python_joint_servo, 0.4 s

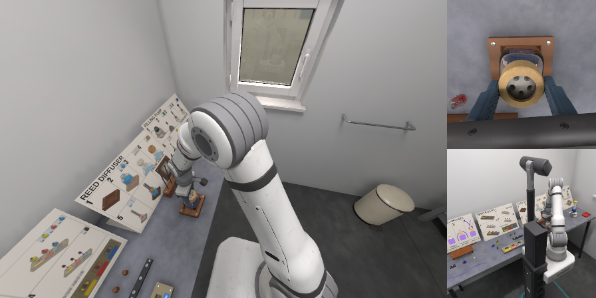R joints -60 31 116 1 33 144, 298 408 111, -1 0 -100, -100 -8 1, 57. Torso joints 512. Base. Camera 2 170 766, 68 17 -71, 24 -97 0
arm.servo_j([-1.040, 0.546, 2.023, 0.014, 0.575, 2.516])
arm.gripper.move(0.057)
torso.move(0.512)
base.move(0.000, 0.000, 0.000)

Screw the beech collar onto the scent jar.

arm.servo_j([-1.042, 0.549, 2.023, 0.004, 0.577, 2.925])
arm.gripper.move(0.068)
